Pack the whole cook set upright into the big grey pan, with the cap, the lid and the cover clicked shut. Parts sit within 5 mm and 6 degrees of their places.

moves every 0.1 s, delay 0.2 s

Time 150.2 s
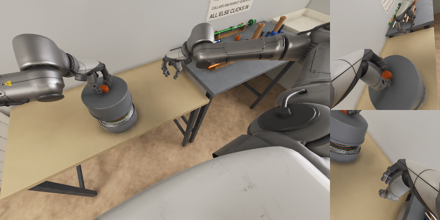C555 R510611380499600500417500556026t515530634i526572635m507572635r489543571e614549336 L441598344499600500468500405023t515470634i525430635m506430635r489453560e364540263

L500505498t500474491
L500501499t500474491
L500499499t500474491
Lt500474491
L500500498t500474491
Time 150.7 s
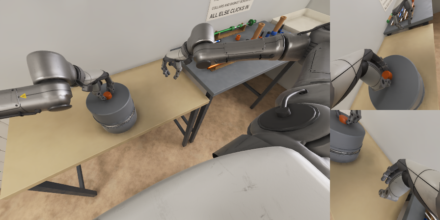C555 R510611380499600500417500556026t515530634i526572635m507572635r489543571e614549336 L441605344500600500467500405023t515470634i525430635m506430635r489453560e364546263

L500508498t500474491
L500515498500500499500t500474491e500512499
L500514499t500474491e500511499
L500510499501500499500t500474491e500508499
L500507498t499474491
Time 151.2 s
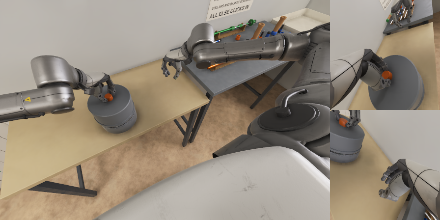C555 R510612380499600500417500556026t515530634i526572635m507572635r489543571e614549336 L441609344500600500467500405023t515470634i525430635m506430635r489453560e364549263

L500506498t499474491
L500507498t499474491
L499510498t499473491
L499514499t499474491
L499517499t503473491
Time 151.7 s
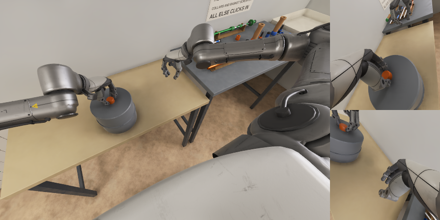C555 R510612380499600500417500556026t515530634i526572635m507572635r489543571e614549336 L442614344501600501467501405023t515470634i525431635m506431635r489453560e364553263

L499518498t503473491
L499516498t503473491
L499508498t503473491
L499501498t503473491
L499497498t503473491
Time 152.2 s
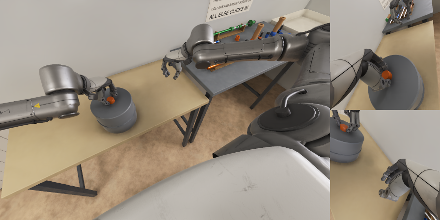C555 R510612381499600500417500556026t515530634i526572635m507572635r489543571e614550337 L441615345501600501467501406023t515470634i525431635m506431635r489453560e364554265

L499495498t503473491
L499494498t503473491
Lt503473491
Lt503473491
Lt503473491
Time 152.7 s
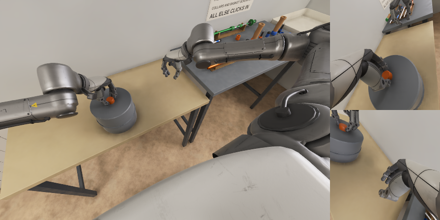C555 R510612380499600500417500556026t515530634i526572635m507572635r489543571e614549335 L442614344501600500467501405024t515470634i525431635m506431635r489453560e364553263

Lt503473491
Lt503473491
L500496498t503473491
Lt503473491
L500498498t502480494i499511497m500510496
Lt501493499i500504499m500504499
Lt500501500i500499500m500499500
hold
Li499499500
Lt500500499m500499500
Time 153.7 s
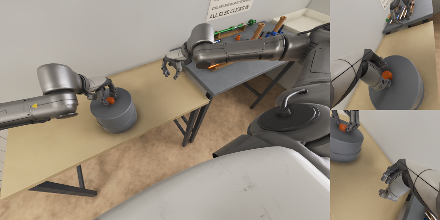C555 R510612380499600500417500556026t515530634i526572635m507572635r489543571e614549335 L442614344501600501468501405027t515471634i526429636m506429636r489453560e364553263

Lt500502500i500497500m500497500
L499500499t499506500i500493500m500493500r500501503
Lt499506500i500493499r500501506
Lt499504500i500496500m501496500r500501506
Lt500501500r500501506
Lr500502505
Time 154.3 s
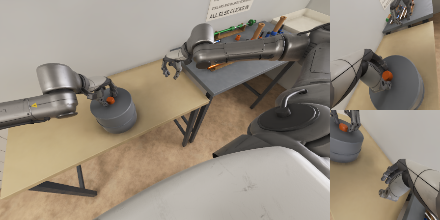C555 R510612380499600500417500556026t515530634i526572635m507572635r489543571e614549336 L442613344501600501467501405040t514477634i525422635m506422636r489454565e364553263

L500498498
L500490498r500501502
L498482497
L492477491e494477493
L484474483e488474483
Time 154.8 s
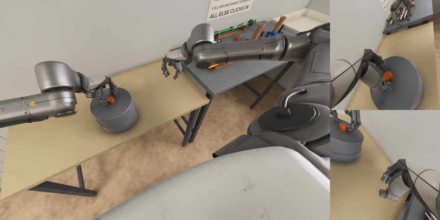C555 R510612380499600500417500556026t515530634i526572635m507572635r489543571e614549335 L442611344501600501468501405041t514478634i525421636m507421636r489456571e364552263

L474475475
L469479469
L469483469
L472486473
L479490479499500500500
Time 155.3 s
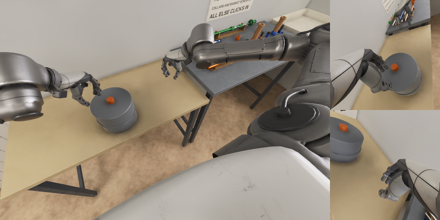C555 R510612380499600500417500556026t515530634i526572635m507572635r489543571e614549336 L430598333501600501468502405041t514478634i525421636m507421636r489457571e357540250

L484493484
L492496491
hold
hold
hold
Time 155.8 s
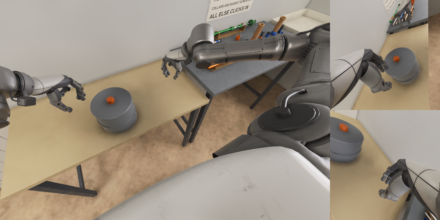C555 R510612380499600500417500556026t515530634i526572635m507572635r489543571e614550336 L421595325501600501468501405041t514478634i525421636m507421636r489457571e352534235

hold
hold
hold
hold
hold
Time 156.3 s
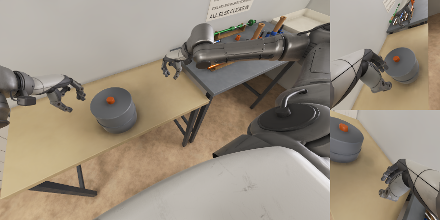C555 R510612380499600500417500556026t515530634i526572635m507572635r489543571e614550336 L421595325501600500468501405041t514478634i525421636m507421636r489457571e352534235

hold
hold
hold
hold
hold
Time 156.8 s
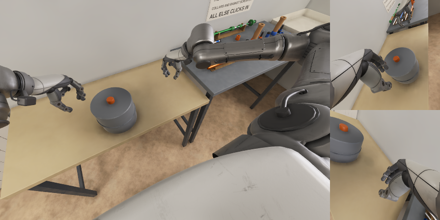C555 R510612380499600500417500556026t515530634i526572635m507572635r489543571e614550336 L421595325501600500468501405041t514478634i525421636m507421636r489457571e352534235

done
